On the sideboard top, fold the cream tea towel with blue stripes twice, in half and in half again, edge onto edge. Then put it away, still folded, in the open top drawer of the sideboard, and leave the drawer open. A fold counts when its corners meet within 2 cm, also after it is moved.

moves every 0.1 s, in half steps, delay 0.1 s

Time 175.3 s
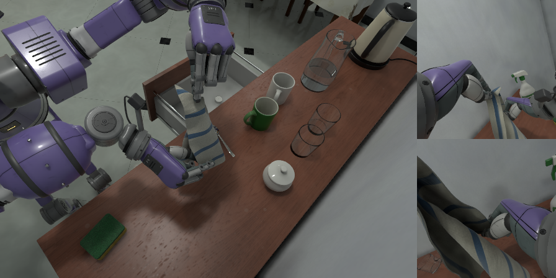C559 R509622307582547533537500407000t514541625i520551626m506545563r490543556e399602272 L501579319494585448476549583000t515463625i517450625m507455563r490457556e467595413

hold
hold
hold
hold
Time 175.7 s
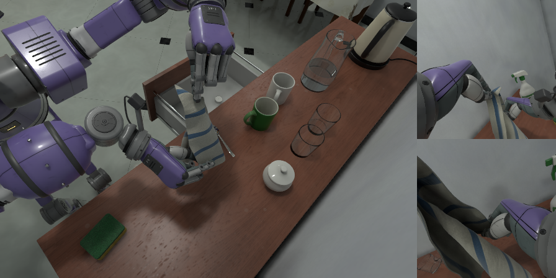C559 R509622307582547533537500407000t514541625i520551626m506545563r490543556e399602272 L501579319494585448476549583000t515463625i517450625m507455563r490457556e467595413

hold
R498498496499500503500 L500502500
R482494483491492509500 L504506503504508498500
R462488468482484517500 L509514504505516497500
R451484460477480521500 L511516503507522496500
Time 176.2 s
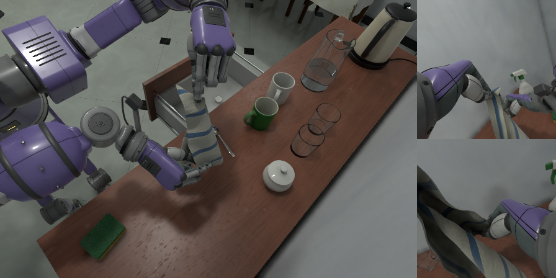C559 R505621304577554534542496409000t514541625i520551626m506545563r490543556e396599268 L502580319493586450481548586000t515463625i517450625m507455563r490457556e468594412

R452482462478478523500 L510518506509522495500
R450472466478478523500 L511518508510520497500
R445460466477478524500 L510518506510520497500
R446454472478480523500 L509516504509522495500
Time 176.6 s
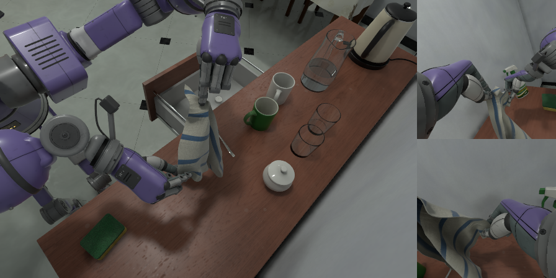C559 R493616297562571534557490418000t514542625i520551626m506545563r490543556e386591261 L504584321488589457496543590000t514463625i517450625m507455563r490457556e470593407

R450448475478480523500 L510518506507522496500
R455444484478480523500e475474495 L512518505507520496500
R460442490477478524500e487478505 L512518505509520495500
R470440498477478524500 L510518506509522495500
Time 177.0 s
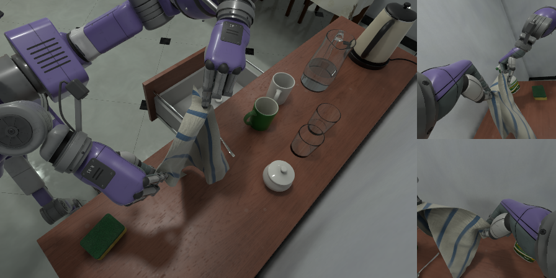C559 R483605293545584530569488429000t513542624i520552626m506545563r490543556e380585260 L506588322485592464511538592000t514463625i517450625m507455563r490457556e471591400

R476442506477478524500 L510518506509522495500
R482444512477480524500e516474539 L510518506509522495500
R486452512479482520500e524486537 L510516506507518496500
R492470507488488511500 L506510503505512497500
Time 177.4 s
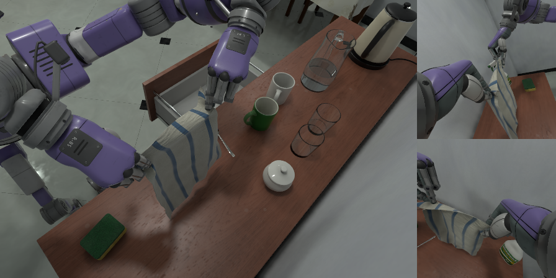C559 R478593294526594520581490442000t512543624i520552626m506545563r490543556e382580267 L508591324483594472526532591000t514463625i517450625m507455563r490457556e473590392

R496490502496496505500 L503504501
hold
hold
hold
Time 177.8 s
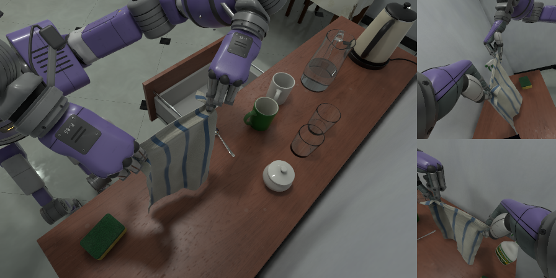C559 R477592294524595519582491444000t512543624i520552626m506545563r490543556e383579268 L508592324483595473528531591000t514463625i517450625m507455563r490457556e473590391

hold
hold
hold
hold
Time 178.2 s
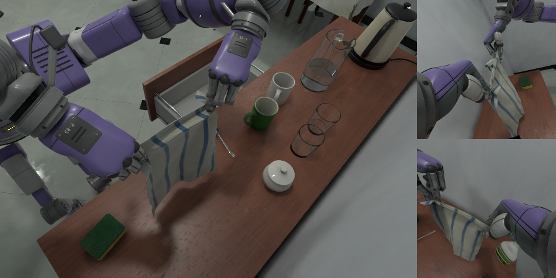C559 R477592294524595519582491444000t512543624i520552626m506545563r490543556e383579268 L508592324483595473528531591000t514463625i517450625m507455563r490457556e473590391

hold
hold
hold
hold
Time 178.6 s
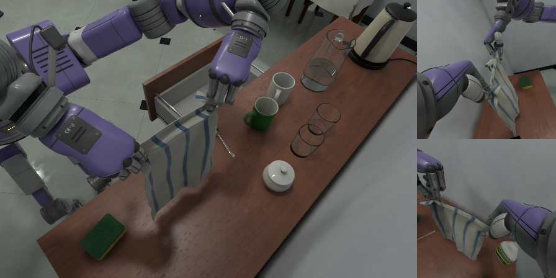C559 R477592294524595519582491443000t512543624i520552626m506545563r490543556e383579268 L508592324483595473528531591000t514463625i517450625m507455563r490457556e473590391

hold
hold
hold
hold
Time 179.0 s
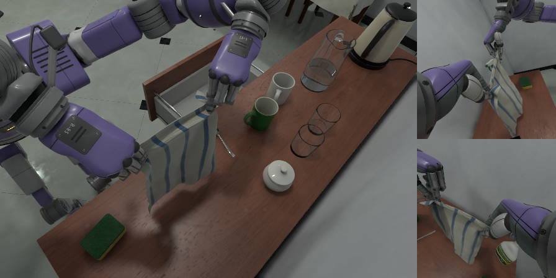C559 R477592294524595519582491443000t512543624i520552626m506545563r490543556e383579268 L508592324483595473528531591000t514463625i517450625m507455563r490457556e473590391

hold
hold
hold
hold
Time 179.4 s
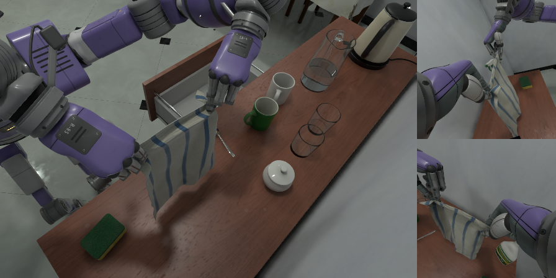C559 R477592294524595519582491443000t512543624i520552626m506545563r490543556e383579268 L508592324483595473528531591000t514463625i517450625m507455563r490457556e473590391

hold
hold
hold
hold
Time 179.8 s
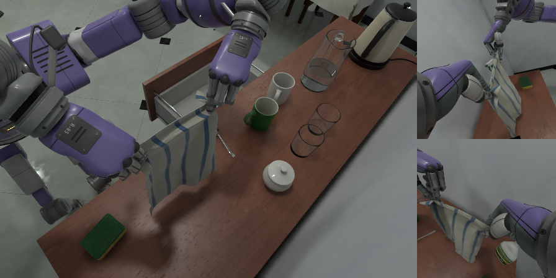C559 R477592294524595519582491443000t512543624i520552626m506545563r490543556e383579268 L508592324483595473528531591000t514463625i517450625m507455563r490457556e473590391

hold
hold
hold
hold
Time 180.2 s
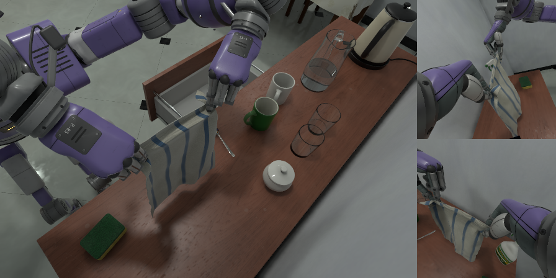C559 R477592294524595519582491443000t512543624i520552626m506545563r490543556e383579268 L508592324483595473528531591000t514463625i517450625m507455563r490457556e473590391

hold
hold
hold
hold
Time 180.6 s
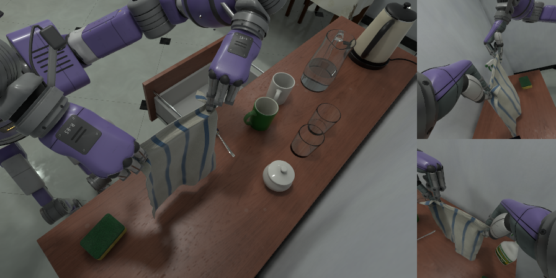C559 R477592294524595519582491443000t512543624i520552626m506545563r490543556e383579268 L508592324483595473528531591000t514463625i517450625m507455563r490457556e473590391

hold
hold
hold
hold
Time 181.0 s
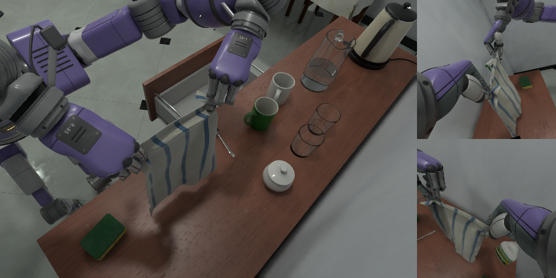C559 R477592294524595519582491443000t512543624i520552626m506545563r490543556e383579268 L508592324483595473528531591000t514463625i517450625m507455563r490457556e473590391

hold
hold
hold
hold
